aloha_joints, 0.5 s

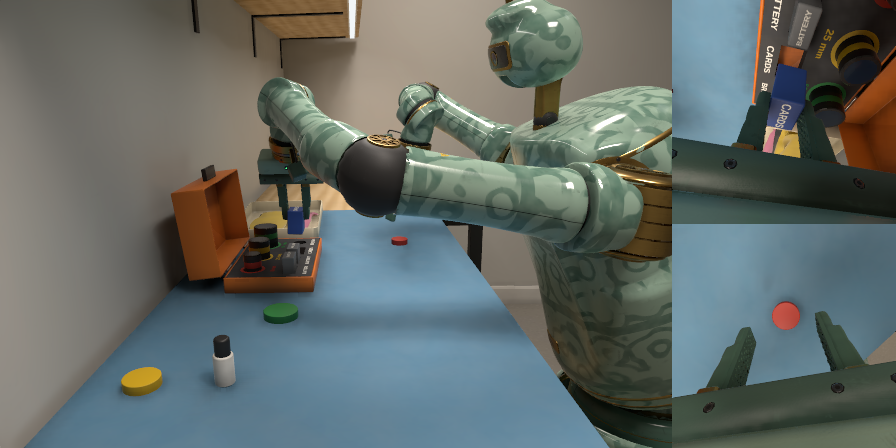R joints 149 45 -99 138 -108 110 -89, 437 -180 850, 17 -12 -98, -59 -81 -1, 60. L joints 124 12 -78 74 -110 103 -54, 635 -31 886, 4 -37 -93, 100 7 1, 27. Torso joints 69. Base. Camera 467 864 1087, 10 -96 -24, -99 -10 -3
[2.170, 0.217, -1.356, 1.299, -1.914, 1.801, -0.945, 0.25, 2.608, 0.784, -1.721, 2.413, -1.879, 1.918, -1.552, 0.54, 0.069, 0.000, 0.000, 0.000]

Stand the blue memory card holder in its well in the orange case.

[2.108, 0.211, -1.365, 1.319, -1.932, 1.740, -0.909, 0.11, 2.608, 0.785, -1.720, 2.414, -1.879, 1.918, -1.552, 0.54, 0.069, 0.000, 0.000, 0.000]
